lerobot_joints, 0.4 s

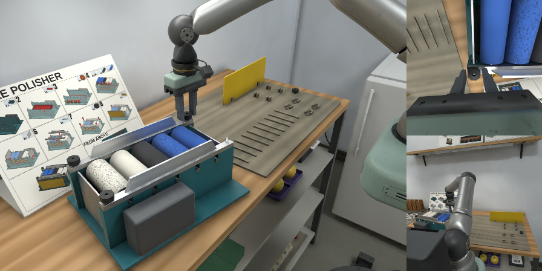R joints 0 55 49 78 -42 66 -119, 588 285 972, -1 0 -100, 13 99 0, 33. Torso joints 573. Base. Camera 34 918 1408, 53 -67 -52, -79 -62 0
{"j1.pos": 0.1, "j2.pos": 55.4, "j3.pos": 48.6, "j4.pos": 77.9, "j5.pos": -42.4, "j6.pos": 65.9, "j7.pos": -119.0, "grip.pos": 30, "t1.pos": 573.1, "forward.pos": 0.0, "left.pos": 0.0, "turn_left.pos": 0.0}

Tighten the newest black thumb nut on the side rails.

{"j1.pos": 2.8, "j2.pos": 58.5, "j3.pos": 55.1, "j4.pos": 78.0, "j5.pos": -48.9, "j6.pos": 68.6, "j7.pos": -147.4, "grip.pos": 30, "t1.pos": 573.8, "forward.pos": 0.0, "left.pos": 0.2, "turn_left.pos": 0.0}
